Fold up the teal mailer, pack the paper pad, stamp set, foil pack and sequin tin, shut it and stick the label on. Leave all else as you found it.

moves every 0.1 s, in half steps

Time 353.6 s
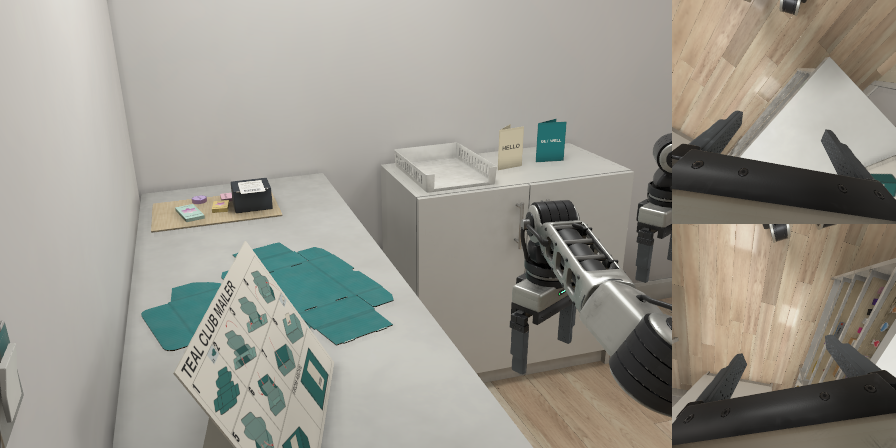C521 R643636530500600500425500434110e710594508 L575643473500600500425500434110e585600403

hold
R500496500 L500496500
R500486500e500486500 L500486500e500486500
R500470500e500470500 L500470500e500470500
R500458500e500460500 L500458500e500460500
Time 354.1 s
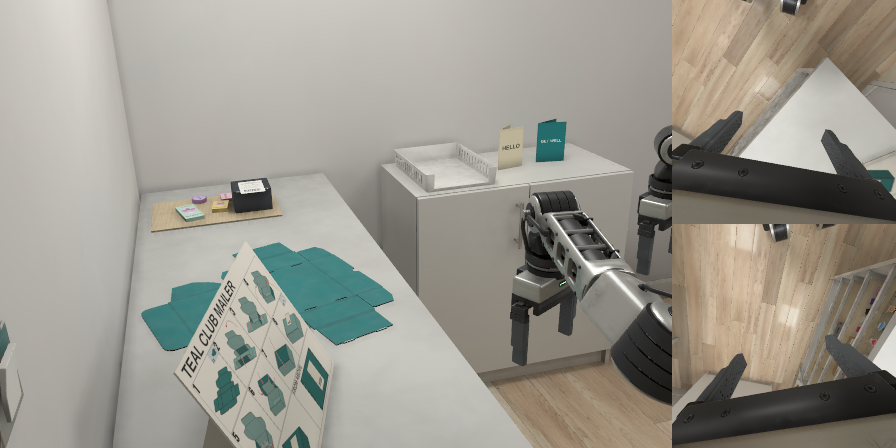C521 R643632530500600500424500434110e710591507 L575638473500600500425500434110e585597403

R500450500e497456497 L500450500e502456501
R500450500e497456497 L500450500e502456501
R500456500e500458500 L500456500e500458500
R500458500e500458500 L500458500e500458500
R500460500e500458500 L500460500e500458500
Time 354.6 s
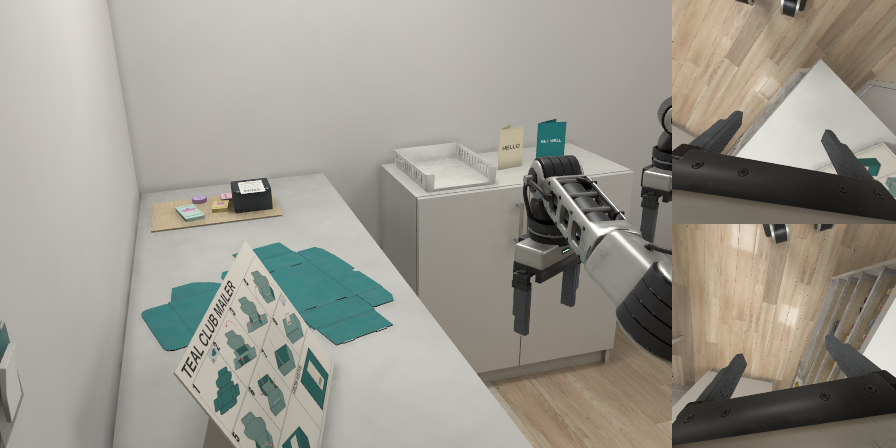C521 R643619530500600500424500434110e710579507 L575625473500600500425500434110e585585403

R500460500e500460500 L500462500e500458500
R500460500e500460500 L500462500e500460500
R500462500e500460500 L500460500e500462500
R500462500e500460500 L500462500e500462500
R500464500e502462501 L500464500e500462500
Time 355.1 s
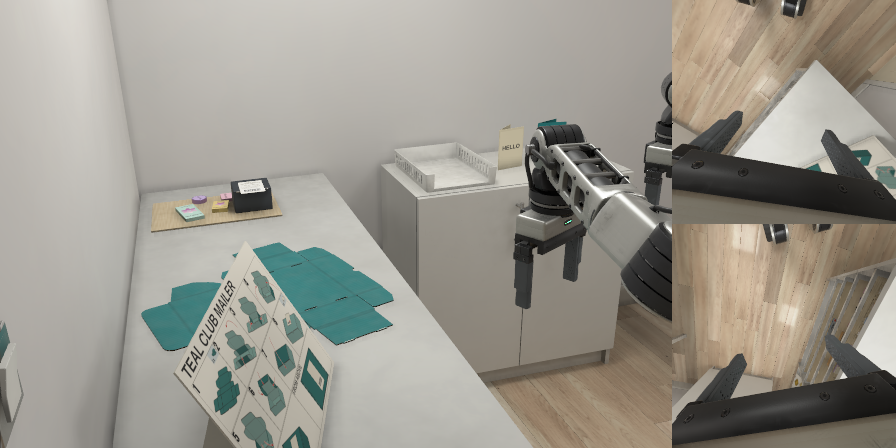C521 R643608530500600500424500434110e710568507 L575615473500600500425500434110e585574403

R500470500e503464503 L500470500e498464499
R500482500e502474504 L500482500e497474497
R500496500
hold
hold
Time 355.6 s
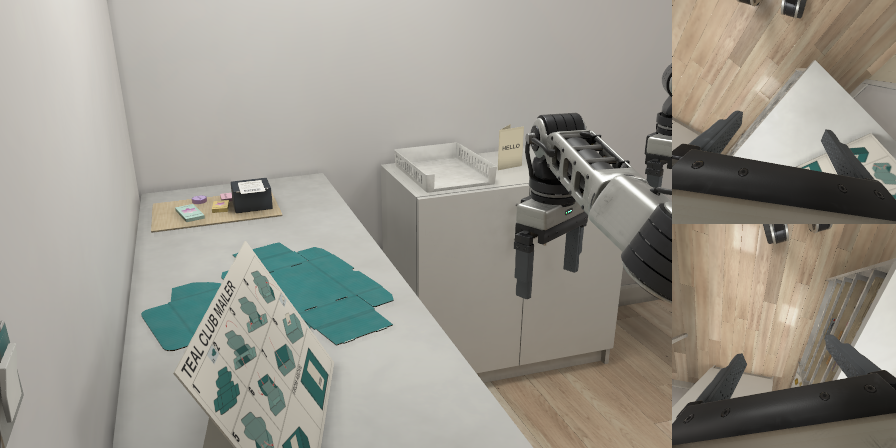C521 R643605530500600500424500434110e710563508 L575612473500600500425500434110e585569403

hold
hold
B502500497
B508500490
B516500479
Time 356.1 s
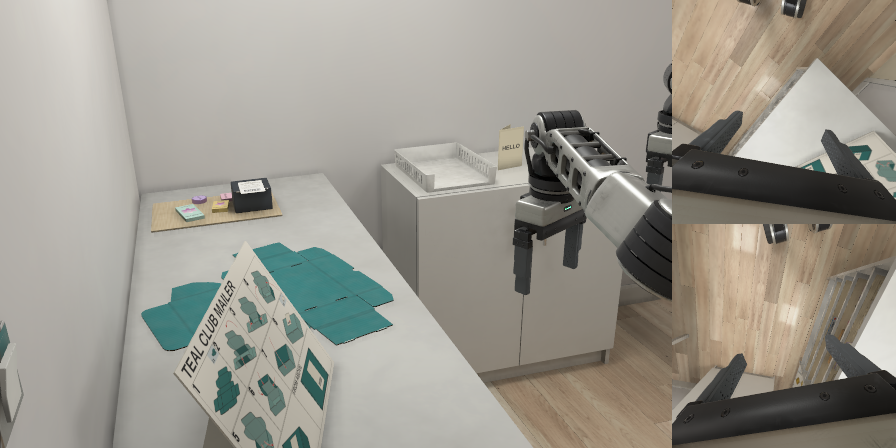C521 R644605533500600500423500436110e710563508 L575611477500600500423500436110e584569405

L499502504 B524499468
R502502504 B532499457
B539498448
L501500503 B545498440
B550497434
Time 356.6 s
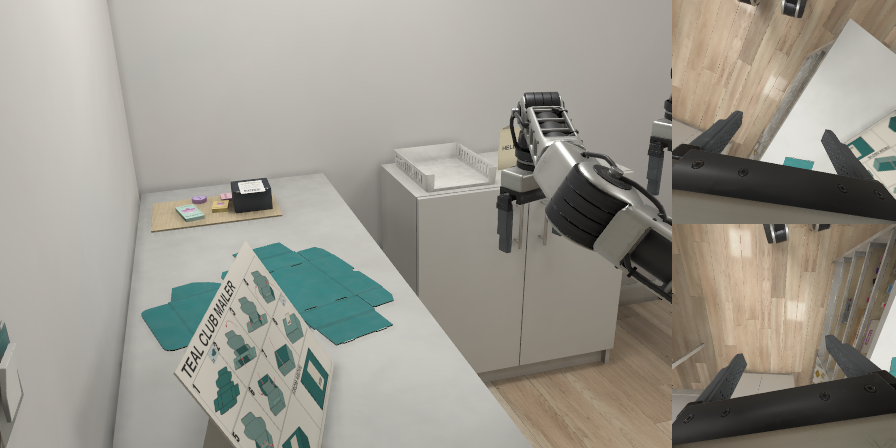C521 R658605557500600500412500452110e718563519 L580611515500600500413500451110e576569439

R502500501 B554496428
L502500501 B557496425
L504500502 B558496423
B558496422
B557496423
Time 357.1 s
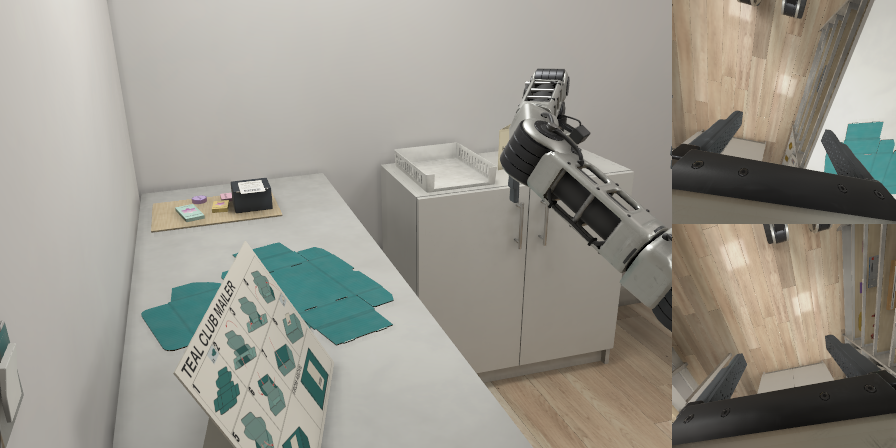C521 R687605587500600500402500479110e734563534 L601611570500600500402500479110e575569498

B555496426
B552496431
B548497437
B542498444
L498500498 B535499453
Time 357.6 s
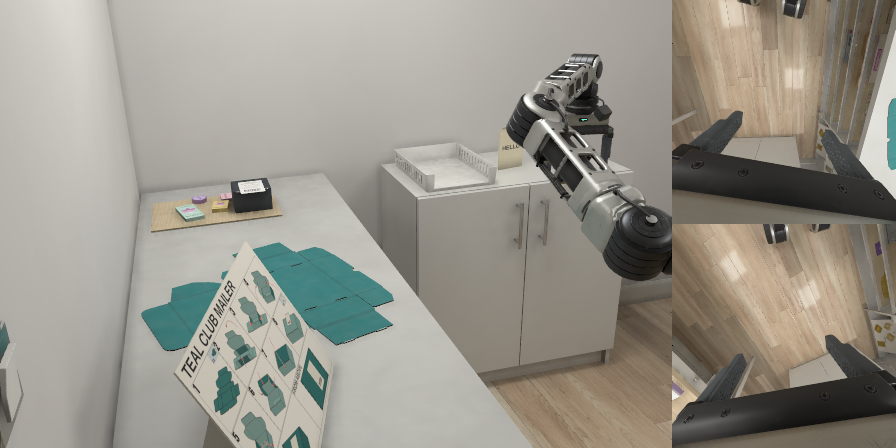C521 R718605606500600500400500503110e751563542 L630612610500600499400500503110e588569548

R498498498 B527499463
L498498498 B520499473
L498498498 B512500484
R498500500 L496498498
B504500502
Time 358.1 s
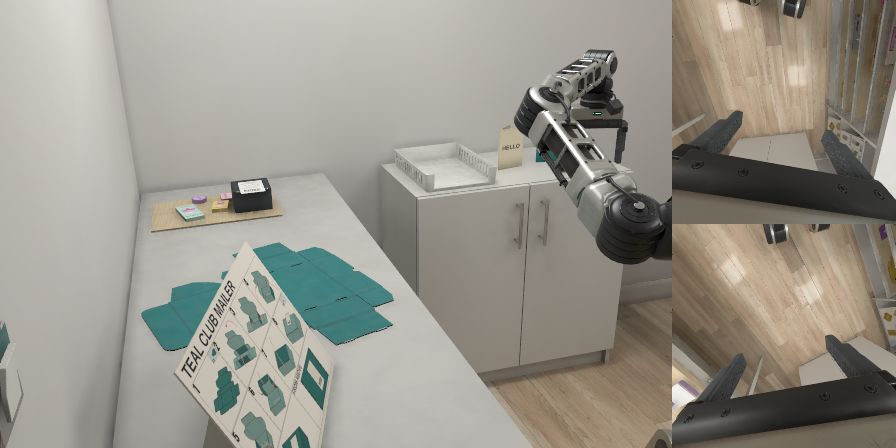C521 R727605609500600500400500510110e757563545 L639611619500600500400500510110e595569564

R498498498 B510500507
B518500511
B526500514
B532501517
B538501521
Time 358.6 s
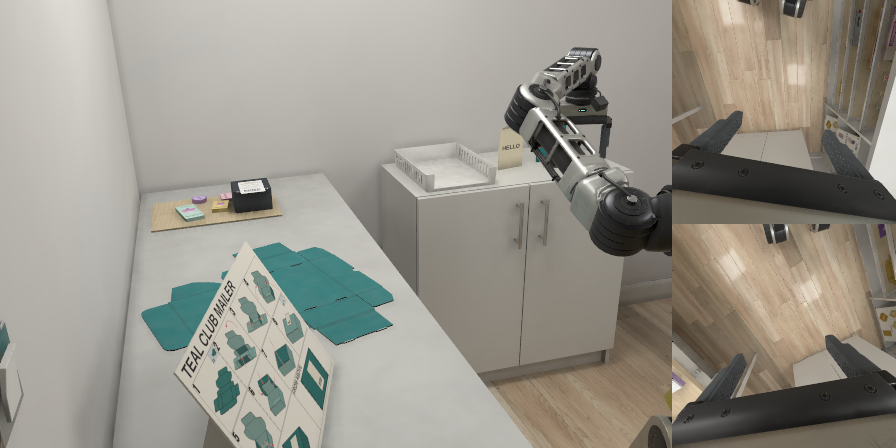C521 R721605625500600500400500505110e755563559 L633611630500600500400500505110e592569571

R498500502 B543501524
B548501527
B553501530
B558502533
B562502535
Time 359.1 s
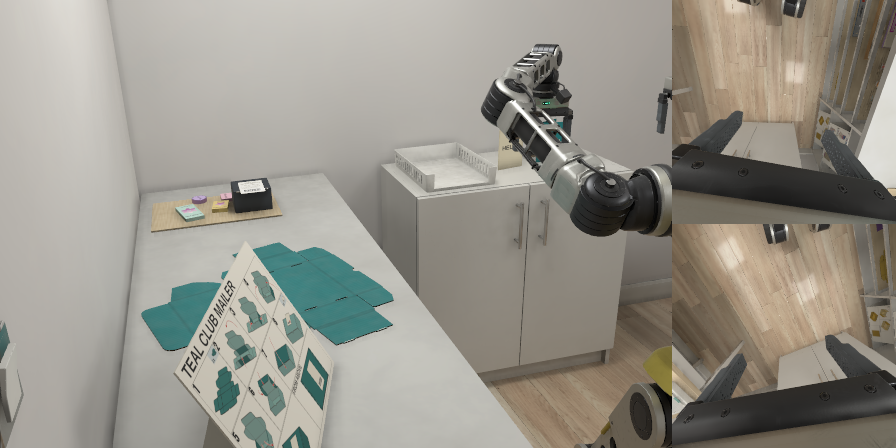C521 R706605658500600500400500493110e747563595 L618611654500600500400500493110e584569590

R498502502 L498502500 B565502537
B567502539
B569503540
B571503541
B572503541
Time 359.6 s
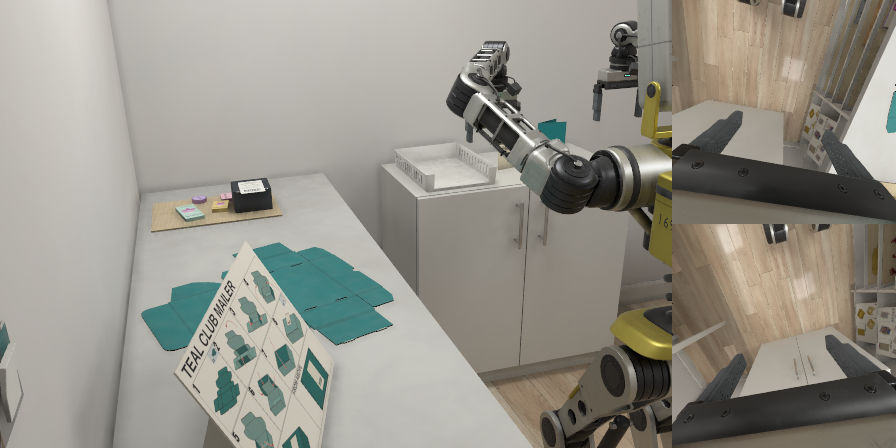C521 R680605700500600500402500478110e730563643 L593611682500600500402500478110e570569613

B572503541
B572503541
B571503541
B569502540
B566502538
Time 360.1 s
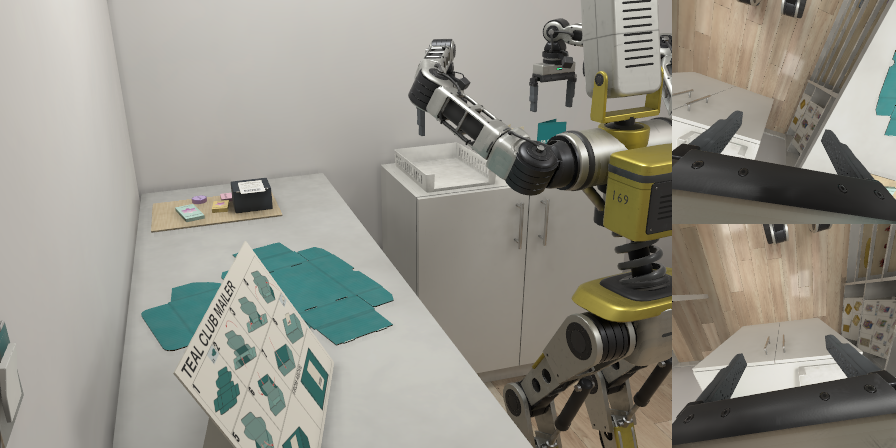C521 R647605738500600500407500464110e705563690 L564611707500600500407500463110e551569635

B563502536
B559502534
B555502532
B551501529
B546501526
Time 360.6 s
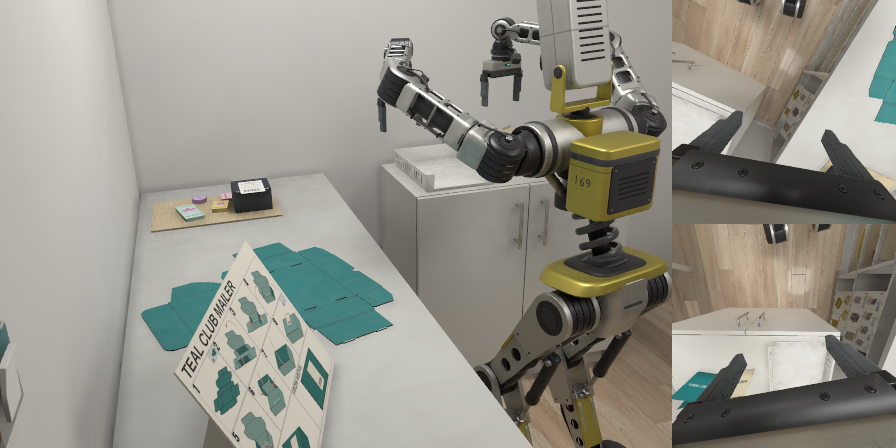C521 R617605764500600500412500453110e680563724 L539611723501600500412500452110e534569651

B540501523
R501498498 B534501520
B528500516
R503498499 L502498501 B522500512
B515500508
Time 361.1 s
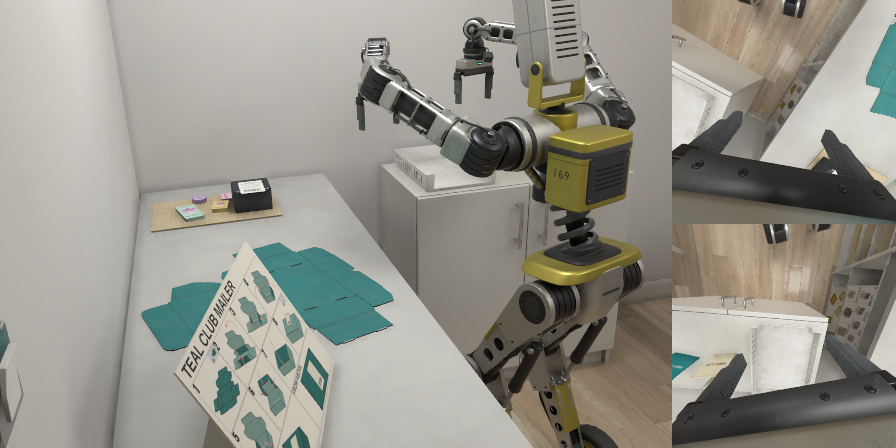C521 R600605776500600500415500447110e664563742 L525611730500600500415500447110e524569659

B508500505
hold
hold
hold
hold
hold
